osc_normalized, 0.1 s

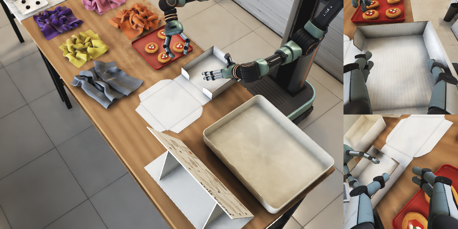R 653 -147 884, 29 73 -62, 71 -60 -37, 49, tips 0 -33 145, 12 32 146, -12 33 146. L 552 17 841, 2 -78 -63, -100 4 -7, 122, tips 0 70 146, 12 -69 147, -12 -69 147. Base. Camera 1364 824 2133, -32 -47 -82, -81 59 -3

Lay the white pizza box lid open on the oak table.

[0.124, 0.015, -0.013, 0.032, 0.051, -0.121, 0.14, 0.000, 0.000, 0.000, 0.000, 0.000, 0.000, 0.000, 0.000, 0.000, -0.007, 0.001, -0.015, 0.000, 0.000, 0.000, -1.00, 0.000, 0.000, 0.000, 0.000, 0.000, 0.000, 0.000, 0.000, 0.000, 0.000, 0.000, 0.000]
